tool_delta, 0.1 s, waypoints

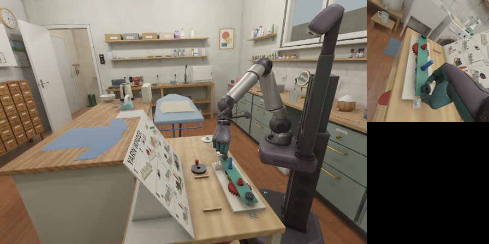R 170 410 686, -1 100 -1, -29 -1 -96, 11, tips 15 29 124, 16 64 125, 6 45 63, -10 43 56, -22 42 51. Base. Camera 469, -1 33 94, 100 4 0

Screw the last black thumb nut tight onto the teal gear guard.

R500500502502500500489t501516495i502483495m500500501r500500500l501499500 B500500500
